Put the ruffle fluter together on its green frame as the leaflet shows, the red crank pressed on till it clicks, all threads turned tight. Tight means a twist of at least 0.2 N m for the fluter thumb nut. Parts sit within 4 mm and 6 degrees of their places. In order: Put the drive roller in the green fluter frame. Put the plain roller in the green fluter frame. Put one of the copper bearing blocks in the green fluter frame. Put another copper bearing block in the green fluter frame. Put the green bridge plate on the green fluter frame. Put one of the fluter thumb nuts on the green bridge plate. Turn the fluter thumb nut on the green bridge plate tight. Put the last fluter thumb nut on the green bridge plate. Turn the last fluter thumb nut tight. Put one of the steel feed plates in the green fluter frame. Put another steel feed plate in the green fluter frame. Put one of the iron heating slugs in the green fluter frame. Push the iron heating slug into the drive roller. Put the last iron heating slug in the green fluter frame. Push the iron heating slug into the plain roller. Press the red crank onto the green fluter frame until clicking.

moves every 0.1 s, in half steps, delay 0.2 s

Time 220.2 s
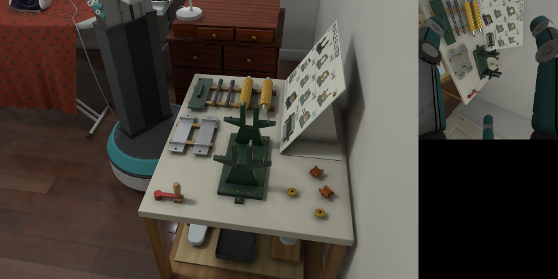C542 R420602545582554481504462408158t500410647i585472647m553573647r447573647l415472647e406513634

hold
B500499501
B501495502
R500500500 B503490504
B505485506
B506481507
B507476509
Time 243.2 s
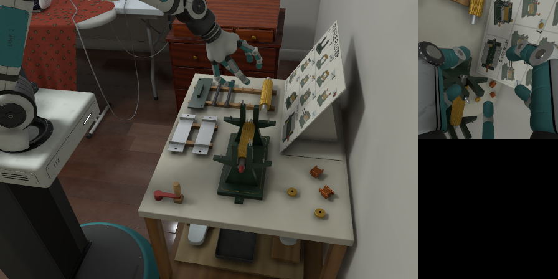C542 R518650499556583505557466425086t500449646i548484646m530541646r470541646l452484646e402547454

R517546610494494506500
R525548604494496504500
R537560581492502506500
R549572555490506505500
R552570533492508504500
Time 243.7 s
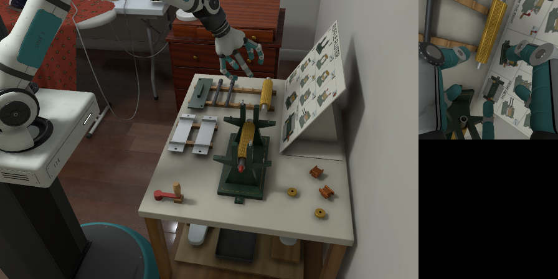C542 R524665529549587501563465430086t500449646i548484646m530541646r470541646l452484646e418562472

R547560518493508502500
R536544513496506499500
R526530509499504497500
R513514505
hold
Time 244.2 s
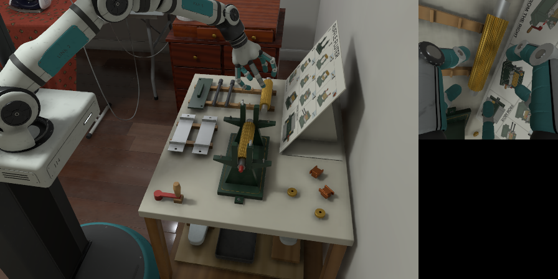C542 R537682536546588491559462429086t500449646i548484646m530541646r470541646l452484646e432585485

hold
hold
R510516495
R522536493
R526548492
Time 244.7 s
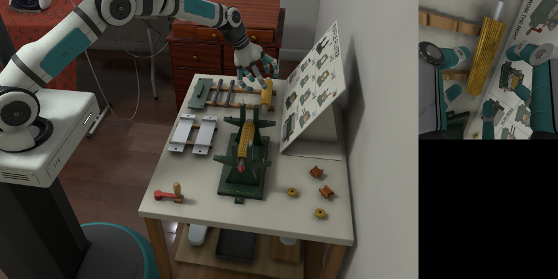C542 R539685537547588491558462428086t500449646i548484646m530541646r470541646l452484646e434590486

R526546492498500499500
R520540492
R515532495
R508516496
hold
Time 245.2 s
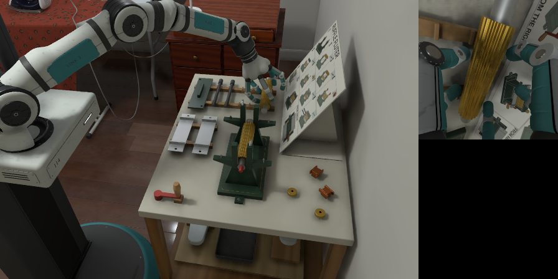C542 R545696535546588490558461429086t500449646i548484646m530541646r470541646l452484646e439600487

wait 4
R498496499
hold
R499496497
hold
hold
hold
Rt500503500i497501500m499497500r502498500l503501500
